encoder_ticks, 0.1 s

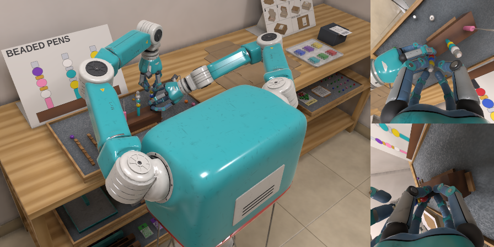R joints 76 66 -81 129 36 -29 -80, 459 -84 100, 48 69 -54, -80 9 -59, 11, tips 0 -10 123, 12 0 124, 0 14 124, -13 0 123. L joints 110 12 -75 61 -75 92 168, 462 -80 177, -1 -1 -100, -9 100 -1, 21, tips 0 17 123, 17 0 124, 0 -17 123, -17 0 123. Torso joints 338. Base. Camera -418 564 930, 56 -52 -65, -65 -76 6
2914,2804,1122,3515,2455,1718,1139,11,0,-10,123,12,0,124,0,14,124,-13,0,123,3303,2186,1193,2746,1190,3099,3955,21,0,17,123,17,0,124,0,-17,123,-17,0,123,338,0,0,2048

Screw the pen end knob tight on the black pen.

2912,2804,1123,3515,2453,1718,1140,0,1,-4,120,1,3,118,3,1,117,-5,3,119,3303,2186,1193,2746,1190,3099,3953,12,0,12,123,11,0,124,0,-12,123,-12,0,123,338,0,0,2048
